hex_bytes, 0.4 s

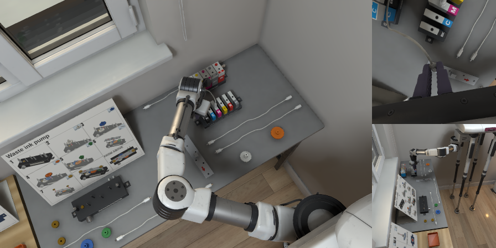R -54 1092 483, 1 100 3, 91 1 -41, 11. Base. Camera 1245, -7 92 38, 100 8 0

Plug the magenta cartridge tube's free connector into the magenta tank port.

BB37CD72C806BAC7ECFFB800800800
